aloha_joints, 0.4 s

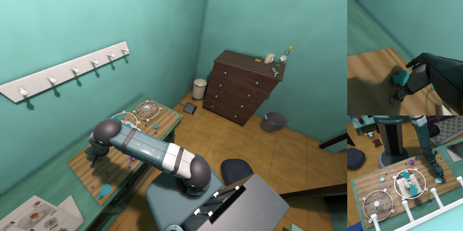R joints -39 64 87 -20 6, 573 443 839, 12 17 -98, 81 56 19, 67, tips 15 -9 124, 15 102 125, 6 44 74. Torso joints 718. Base. Camera 5 132 1666, 54 -35 -77, -54 -84 0
[-0.685, 1.126, 1.519, -0.346, 0.101, 0.70, 0.015, -0.009, 0.124, 0.015, 0.102, 0.125, 0.006, 0.044, 0.074, 0.718, 0.000, 0.000, 0.000]

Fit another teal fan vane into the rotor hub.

[-0.646, 1.128, 1.571, -0.397, 0.700, 0.70, 0.015, -0.010, 0.124, 0.015, 0.102, 0.125, 0.006, 0.044, 0.074, 0.718, 0.000, 0.000, 0.000]
